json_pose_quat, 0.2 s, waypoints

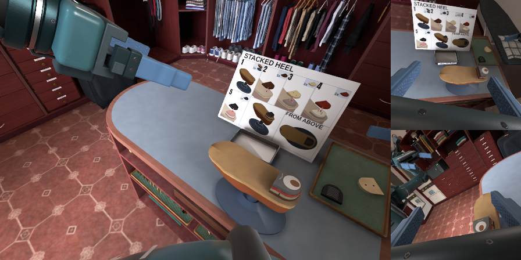R 375 -239 351, 20 98 -7, 89 -21 -40, 110. L 350 128 455, 62 -56 -56, -66 -75 1, 110. Base. Camera 110 19 570, 71 16 -69, 22 -97 0
{"right": {"position": [0.375, -0.239, 0.351], "rotation": [0.529, -0.649, -0.338, -0.430], "gripper": 0.110}, "left": {"position": [0.350, 0.128, 0.455], "rotation": [0.173, 0.826, -0.310, 0.438], "gripper": 0.110}, "base": [0.000, 0.000, 0.000]}

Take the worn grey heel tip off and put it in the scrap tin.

{"right": {"position": [0.374, -0.239, 0.351]}, "base": [-0.001, 0.000, -0.001]}
